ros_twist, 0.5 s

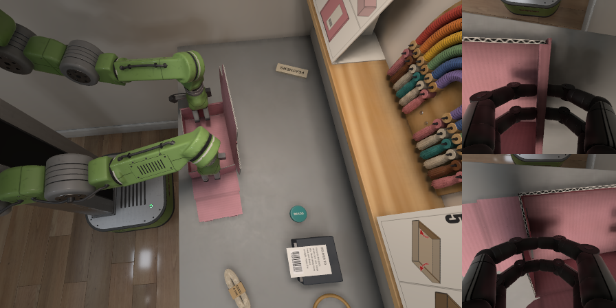R 544 -126 60, 2 14 -99, 2 99 14, 0, tips 18 -6 129, 18 4 130, -18 5 130, -18 -5 130. L 530 97 30, 2 0 -100, -6 100 0, 5, tips 18 12 127, 18 -9 125, -18 -9 126, -18 13 126. Base. Camera 595 -369 799, 3 35 -94, 99 -14 -2

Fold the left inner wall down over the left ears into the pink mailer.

right_twist: {linear: {x: 0.002, y: 0.000, z: -0.001}, angular: {x: 0.00, y: 0.00, z: 0.00}}
right_gripper: {position: 0.000}
right_thumb: {thumb_x: 0.000, thumb_y: 0.000, thumb_z: 0.000}
right_index: {index_x: 0.000, index_y: 0.000, index_z: 0.000}
right_middle: {middle_x: 0.000, middle_y: 0.000, middle_z: 0.000}
right_ring: {ring_x: 0.000, ring_y: 0.000, ring_z: 0.000}
left_twist: {linear: {x: 0.002, y: 0.000, z: -0.002}, angular: {x: 0.00, y: 0.00, z: 0.00}}
left_gripper: {position: 0.008}
left_thumb: {thumb_x: 0.000, thumb_y: 0.020, thumb_z: 0.008}
left_index: {index_x: 0.000, index_y: -0.029, index_z: 0.013}
left_middle: {middle_x: 0.000, middle_y: -0.029, middle_z: 0.016}
left_ring: {ring_x: 0.000, ring_y: 0.037, ring_z: 0.017}
cmd_vel: {linear: {x: 0.000, y: 0.000}, angular: {z: 0.000}}
